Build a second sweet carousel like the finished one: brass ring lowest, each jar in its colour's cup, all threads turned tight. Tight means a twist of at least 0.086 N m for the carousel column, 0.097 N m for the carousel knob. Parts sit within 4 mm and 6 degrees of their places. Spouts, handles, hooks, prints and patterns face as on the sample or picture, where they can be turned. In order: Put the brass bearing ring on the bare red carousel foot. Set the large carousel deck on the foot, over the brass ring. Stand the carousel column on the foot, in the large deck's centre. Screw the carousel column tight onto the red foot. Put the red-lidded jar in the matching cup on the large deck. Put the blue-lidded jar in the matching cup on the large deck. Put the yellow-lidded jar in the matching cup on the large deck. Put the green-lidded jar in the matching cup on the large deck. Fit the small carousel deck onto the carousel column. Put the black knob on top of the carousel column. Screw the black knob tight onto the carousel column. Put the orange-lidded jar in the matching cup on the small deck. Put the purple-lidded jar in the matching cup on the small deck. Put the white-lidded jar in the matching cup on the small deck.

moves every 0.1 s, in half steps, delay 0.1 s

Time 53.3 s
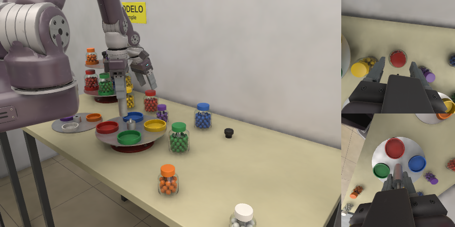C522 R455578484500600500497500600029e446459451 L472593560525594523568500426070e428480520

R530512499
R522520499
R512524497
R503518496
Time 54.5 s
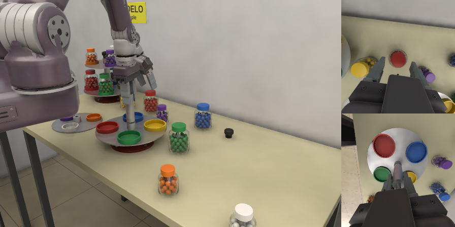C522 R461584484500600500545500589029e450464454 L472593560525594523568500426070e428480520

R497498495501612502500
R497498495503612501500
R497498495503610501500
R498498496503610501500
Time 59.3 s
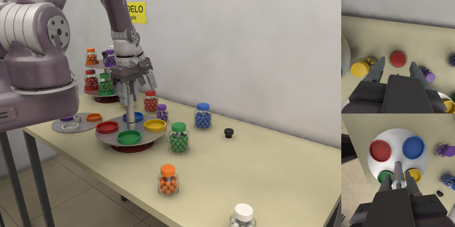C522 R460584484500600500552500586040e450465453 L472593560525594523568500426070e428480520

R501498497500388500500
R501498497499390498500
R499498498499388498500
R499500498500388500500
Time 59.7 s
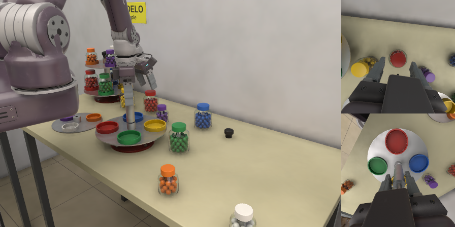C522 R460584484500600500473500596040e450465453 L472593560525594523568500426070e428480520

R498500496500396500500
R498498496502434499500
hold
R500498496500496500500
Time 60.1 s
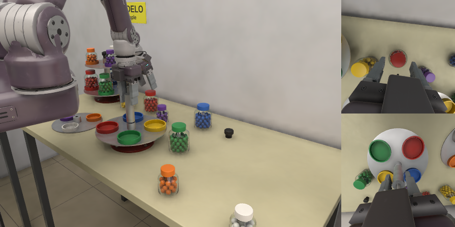C522 R460584484500600500418500558040e450465453 L472593560525594523568500426070e428480520

hold
hold
R499498498500510500483
R499498498500524500500
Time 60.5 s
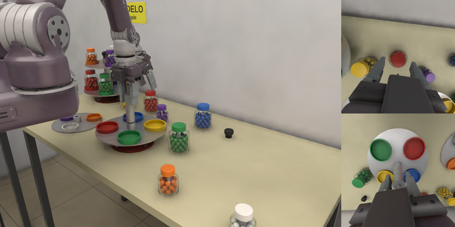C522 R460584484500600500417500556040e450465453 L472593560525594523568500426070e428480520

R499500498500558500500
R498500496501590502500
R500500496501608502500
R500500496501612502500
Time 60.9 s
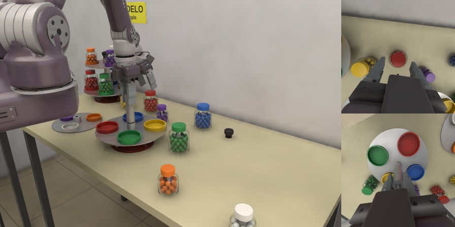C522 R460584484500600500445500583029e450465453 L472593560525594523568500426070e428480520

R500500496501612502500
R500500496503610501500
R500500496503610501500
R500500496503612501500
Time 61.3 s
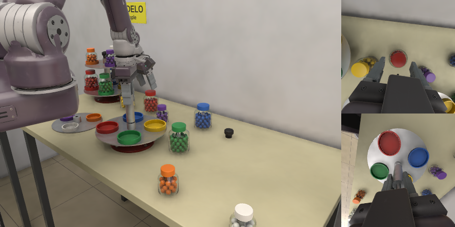C522 R460584485500600499522501598029e450465453 L471593560525594523568500426070e428480520

R500500496503612501500
R499500494503610501500
R499500494503610501500
R499500494503610501500
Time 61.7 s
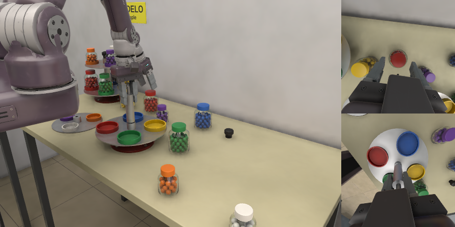C522 R460584485500600499586500552029e450465453 L472593560525594523568500426070e428480520

R499500494503612501500
R499500494503612501500
R498500492502610499500
R497500493500610500500
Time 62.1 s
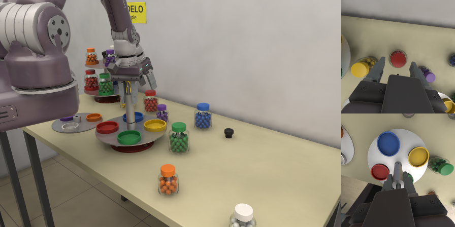C522 R460584485500600500596500473029e450465453 L472593560525594523568500426070e428480520

R497500493501612502500
R497500493501612502500
R497500493501610502500
R497500495501610502500
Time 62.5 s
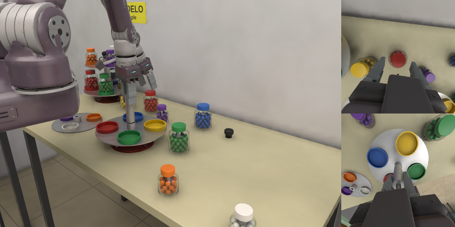C522 R461584485500600499548499412029e450465453 L472593560525594523568500426070e428480520

R496500495503612501500
R496500495503612501500
R496500495503610501500
R496500495503610501500
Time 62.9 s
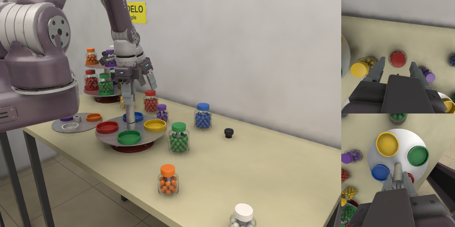C522 R461584484500600499470499405029e450465453 L472593560525594523568500426070e428480520

R496500497503612501500
R496500497503612501500
R496500497503610501500
R496500497503602501500
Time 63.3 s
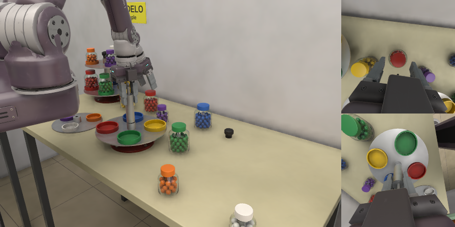C522 R460584484500600499410500456029e450465453 L472593560525594523568500426070e428480520

R496500497503566501500
R499500498502526499500
hold
hold
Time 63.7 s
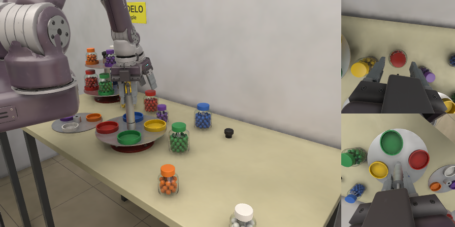C522 R460584484500600499400500504029e450465453 L472593560525594523568500426070e428480520

R499500498502494499511
R499500498502482499500
R499498498502446499500
R499498498502410499500
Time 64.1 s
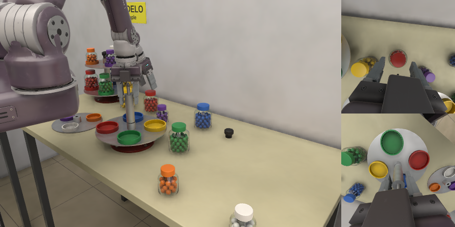C522 R460584484500600499400500499040e450465453 L472593560525594523568500426070e428480520

R498498496500392500500
R498498496500390500500
R499498498500388500500
R499498498500388500500
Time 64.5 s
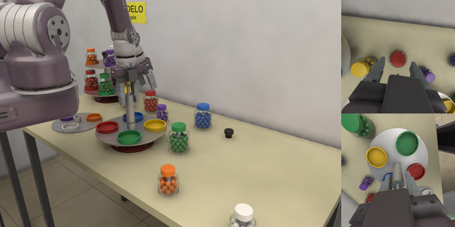C522 R460584484500600500425500434040e450465452 L472593560525594523568500426070e428480520

R499498498500388500500
R501498497502390499500
R501500497501388497500
R498500496499388498500
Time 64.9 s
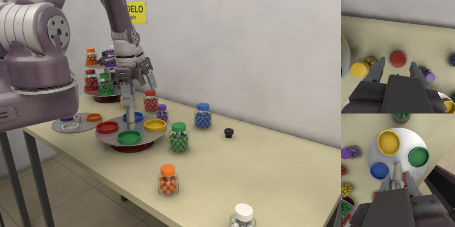C522 R460584484500600500497500400040e450465452 L472593560525594523568500426070e428480520

R498498496500388500500
R499498498500390500500
R499498498499390498500
R498498496499388498500
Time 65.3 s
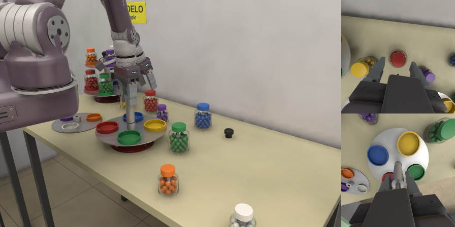C522 R460584484500600500570500429040e450465452 L472593560525594523568500426070e428480520

R498498496500388500500
R501500497500388500500
R501500497499388498500e503498507 Le499502498
R499498498501390497500
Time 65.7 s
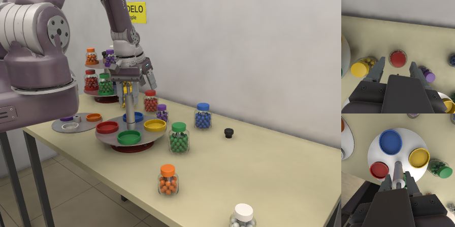C522 R460584484500600500600500502040e450465452 L472593560525594523568500426070e428480520

R499498498500390500500
R498498496500388500500
R499498498500388500500
R499498498501388497500
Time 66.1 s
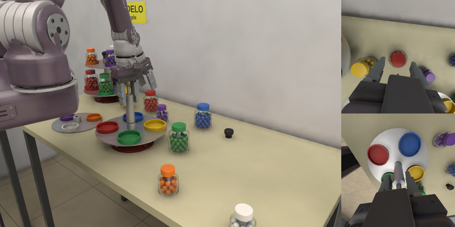C522 R460584484500600500568500574040e450465453 L472593560525594523568500426070e428480520

R501498497501390497500
R498498496500390500500
R498498496500388500500
R499498498500388500500
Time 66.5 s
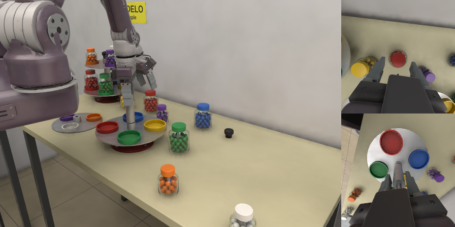C522 R460584484500600500494500600040e450465453 L472593560525594523568500426070e428480520

R501498497501388497500
R501500497502396499500
R498500496500434500500
R498498496500474500500
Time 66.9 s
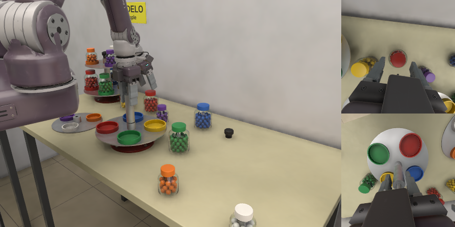C522 R460584484500600500424500565040e450465453 L472593560525594523568500426070e428480520

hold
R499498498
hold
hold
R499498498500510500483
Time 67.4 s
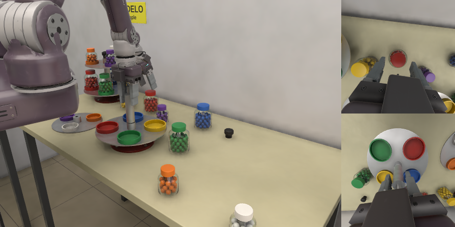C522 R460584484500600500417500556040e450465453 L472593560525594523568500426070e428480520

R501498497500524500500
R501498497500558500500
R500498496500590500500
R500500496500608500500
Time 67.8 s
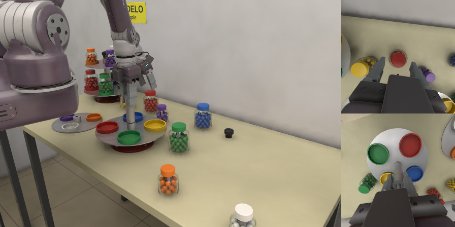C522 R460584484500600500437500578029e450465453 L471593560525594523568500426070e428480520

R500500496500610500500
R500500496501612502500
R500500496501610502500
R500500496501610502500
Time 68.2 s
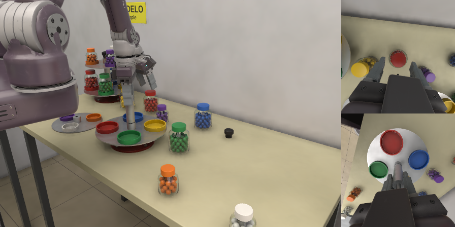C522 R460584485500600500512500599029e450465453 L471593560525594523568500426070e428480520

R500500496501610502500
R499500494503612501500
R499500494503612501500
R499500494503610501500
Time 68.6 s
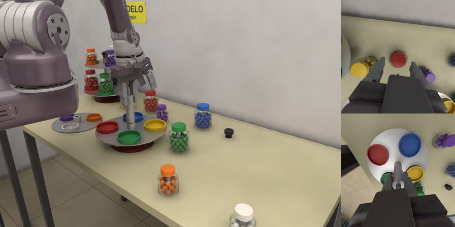C522 R460584485500600499580500560029e450465453 L472593560525594523568500426070e428480520

R499500494503610501500
R499500494503610501500
R499500494503610501500
R499500494503612501500
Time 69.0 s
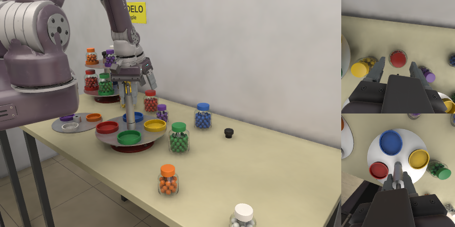C522 R460584485500600499599500484029e450465453 L472593560525594523568500426070e428480520

R497500493503612501500
R497500493501610502500
R497500493501610502500
R497500493501610502500
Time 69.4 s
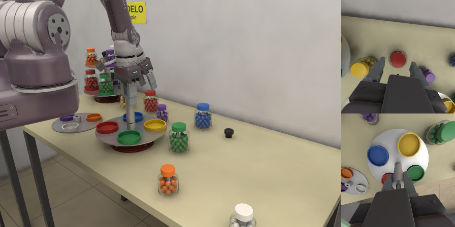C522 R461584485500600499557499418029e450465453 L472593560525594523568500426070e428480520

R497500495503610501500
R496500495503610501500
R496500495503612501500
R496500495503612501500
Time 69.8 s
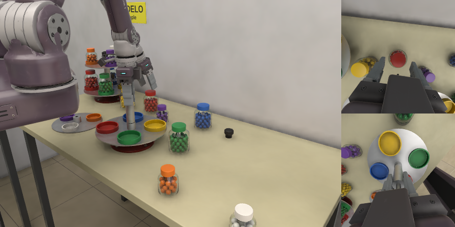C522 R461585484500600499480499402029e450466453 L472593560525594523568500426070e428480520

R496500495503610501500
R496500497503610501500
R496500497503610501500
R496500497503612501500
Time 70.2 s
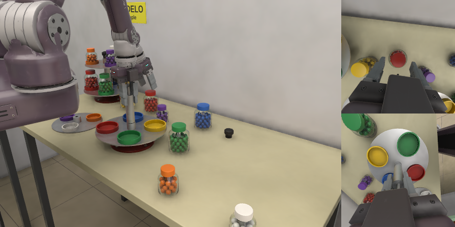C522 R461585484500600499415499447029e450466453 L472593560525594523568500426070e428480520

R496500497503604501500
R498500496502568499500
R498500496500530500500
hold
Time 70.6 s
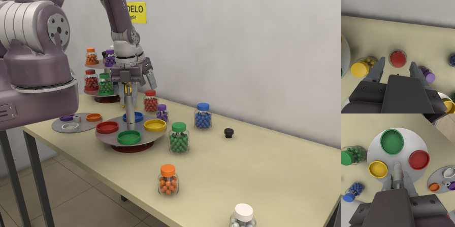C522 R460585484500600500400500502029e450466452 L472593560525594523568500426070e428480520

hold
R498500496500496500511
R498500496500484500500
R498500496500450500500
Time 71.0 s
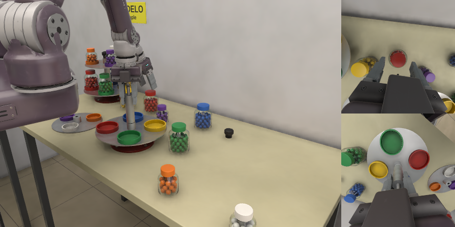C522 R460585484500600500400500501040e450466452 L472593560525594523568500426070e428480520

R499498498500416500500
R499498498500398500500
R499498498502394499500
R501498497502394499500
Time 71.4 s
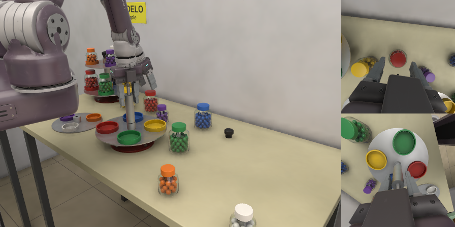C522 R460585484500600500417499444040e450466453 L472593560525594523568500426070e428480520

R501498497499394498500
R499498498499394498500
R498498496500394500500
R498498496500394500500
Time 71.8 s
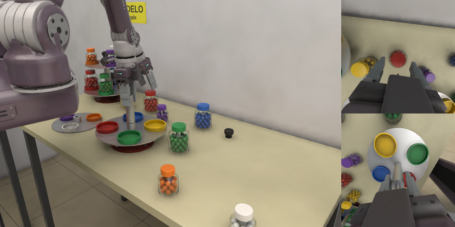C522 R460585484500600500480500402040e450466452 L472593560525594523568500426070e428480520

R499498498500394500500
R499498498500394500500
R501498497500394500500
R501498497501394497500
